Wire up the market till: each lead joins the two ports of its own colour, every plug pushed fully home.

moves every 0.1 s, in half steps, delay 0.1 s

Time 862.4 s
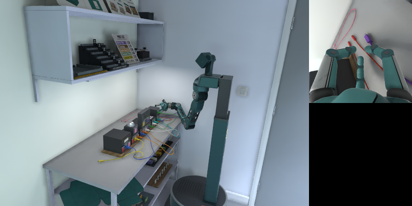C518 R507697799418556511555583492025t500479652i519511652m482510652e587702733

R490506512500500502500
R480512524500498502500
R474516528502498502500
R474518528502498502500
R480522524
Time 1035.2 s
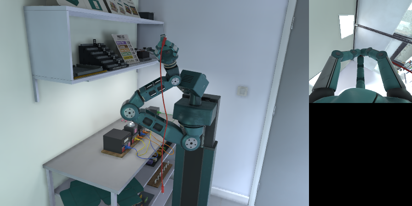C518 R507510474478453415517584449004t500493649i506504650m486508652e472594512

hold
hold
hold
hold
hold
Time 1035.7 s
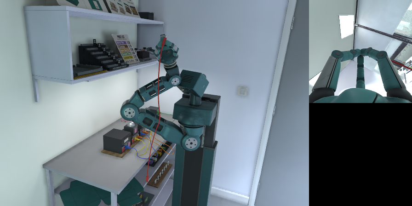C518 R507510474478453415517584449004t500493649i506504650m486508652e472594512

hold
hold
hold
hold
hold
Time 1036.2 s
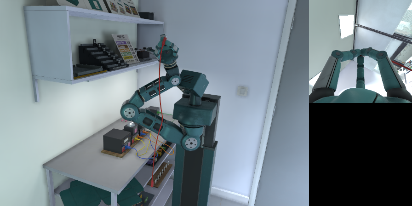C518 R507510474478453415517584449004t500493649i506504650m486508652e472594512

R466508471504502494500
R431518445508504486500
R411524433510506484500
R407524442510510484500
R404520470508510484500
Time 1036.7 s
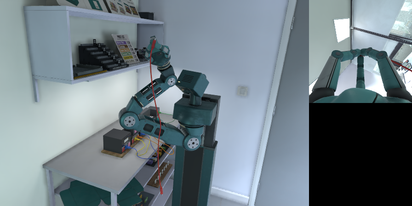C518 R494513464472459413522585452004t500493649i506504650m486508652e471601495

R400518496508510484500
R400516520508512484500
R401516538506512484500
R411512555506512484500
R419510569506512484500
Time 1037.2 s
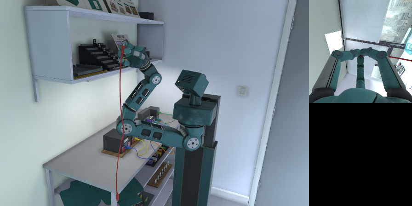C518 R467519464458471414530585457004t500493649i506504650m486508652e467609501

R429508579504512484500
R435510585504512484500
R441510587506512486500
R447508591506512486500
R454508595504512484500
